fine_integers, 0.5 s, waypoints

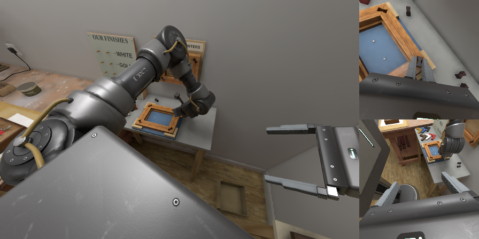R 326 -75 342, -8 79 -61, 97 21 14, 110. L 534 336 54, 32 60 -73, 89 -46 0, 15. Camera 113 42 609, 52 35 -78, 55 -83 0
32649,-7519,34243,-14382,-19008,-8561,11000,53433,33584,5359,-22388,-13564,-8861,1457

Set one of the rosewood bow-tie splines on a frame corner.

32658,-7506,34267,-14381,-19011,-8567,11000,53453,33608,5349,-22390,-13565,-8855,2557
